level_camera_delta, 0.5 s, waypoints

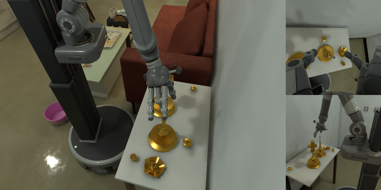R 89 644 527, 34 86 -39, -41 -24 -88, 85, tips 0 -63 176, 30 125 157, 0 45 175, -30 125 157. Base. Camera 1672, -3 74 67, 100 4 0

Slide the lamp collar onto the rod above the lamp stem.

R579575484517513527472t500520491i500500500m500491486r500500500 B501500501
